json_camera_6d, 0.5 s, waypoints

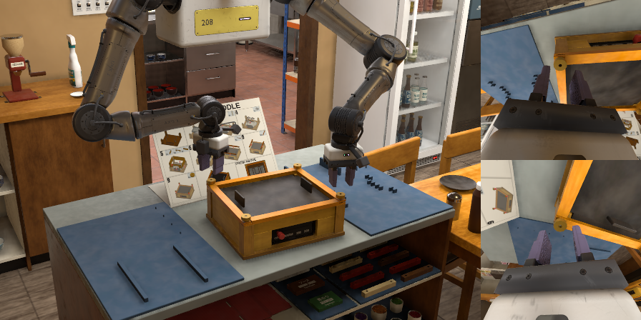R -86 21 1703, 0 92 38, 82 22 -54, 39. L 280 56 1614, -1 92 38, -99 6 -16, 36. Base. Camera 846, 0 -92 -38
{"right": {"position": [-0.086, 0.021, 1.703], "rotation": [0.579, -0.310, 0.754, 0.815, 0.221, -0.535], "gripper": 0.039}, "left": {"position": [0.280, 0.056, 1.614], "rotation": [0.172, 0.380, -0.909, -0.985, 0.060, -0.162], "gripper": 0.036}, "base": [0.000, 0.000, 0.000]}

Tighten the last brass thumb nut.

{"right": {"position": [-0.088, 0.058, 1.718], "rotation": [0.579, -0.319, 0.750, 0.815, 0.218, -0.536], "gripper": 0.036}, "left": {"position": [0.281, 0.093, 1.630], "rotation": [0.172, 0.376, -0.910, -0.985, 0.067, -0.159], "gripper": 0.036}, "base": [0.000, 0.000, 0.000]}
